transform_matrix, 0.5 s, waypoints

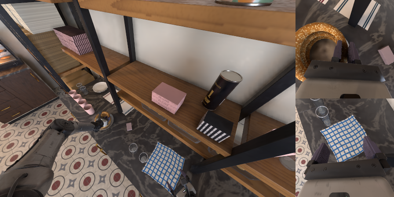R 333 -95 200, 46 66 -59, 88 -45 17, 94. L 473 622 91, 80 16 -57, 19 -98 -1, 19. Base. Head 29 49. Camera 229 37 953, 58 32 -75, 48 -88 0
right matrix: 0.156 0.875 0.458 0.333 0.597 -0.453 0.662 -0.095 0.787 0.170 -0.594 0.200; gripper: 0.094
left matrix: 0.563 0.194 0.804 0.473 0.106 -0.981 0.163 0.622 0.820 -0.007 -0.572 0.091; gripper: 0.019
base: 0.000 0.000 0.000
head: 0.500 0.851

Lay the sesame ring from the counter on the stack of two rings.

right matrix: 0.156 0.875 0.458 0.334 0.597 -0.453 0.663 -0.096 0.787 0.170 -0.593 0.199
left matrix: 0.567 0.187 0.802 0.473 0.104 -0.982 0.156 0.623 0.817 -0.005 -0.577 0.085; gripper: 0.017
